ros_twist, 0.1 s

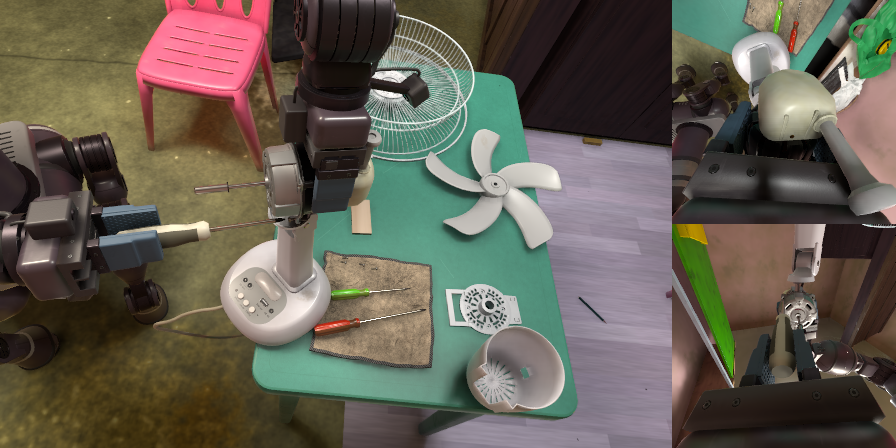R 523 325 1038, 20 98 -5, -96 19 -20, 25. L 532 517 1054, 20 -14 -97, 96 -19 22, 74. Camera 788 368 1447, -42 30 -86, 43 90 10

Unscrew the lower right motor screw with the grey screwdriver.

right_twist: {linear: {x: 0.016, y: -0.005, z: -0.004}, angular: {x: 0.45, y: 2.10, z: -0.10}}
right_gripper: {position: 0.000}
left_twist: {linear: {x: 0.000, y: 0.000, z: 0.000}, angular: {x: 0.00, y: 0.00, z: 0.00}}
left_gripper: {position: 0.065}
